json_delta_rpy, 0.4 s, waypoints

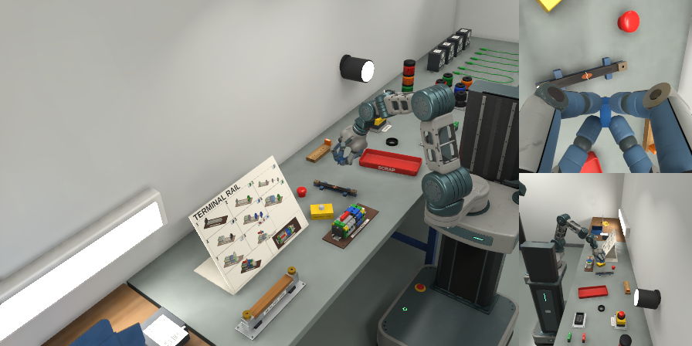R 118 -464 966, 5 -44 -90, -71 -65 28, 17, tips 0 -18 156, 18 0 156, 0 18 156, -18 0 156. Base. Camera 1489 401 2015, -60 -57 -56, -64 76 -9

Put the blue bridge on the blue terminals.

{"arm": {"position": {"x": 70.0, "y": 72.2, "z": 10.0}, "rotation": {"roll": 11.9, "pitch": -0.6, "yaw": 0.4}, "grip": 0.02, "thumb": {"thumb_x": 0.0, "thumb_y": 6.0, "thumb_z": -3.0}, "index": {"index_x": -9.5, "index_y": 0.0, "index_z": -4.5}, "middle": {"middle_x": 0.0, "middle_y": -8.5, "middle_z": -4.0}, "ring": {"ring_x": 8.5, "ring_y": 0.0, "ring_z": -4.0}}, "base": {"forward": -0.6, "left": 0.0, "turn_left": 0.0}}
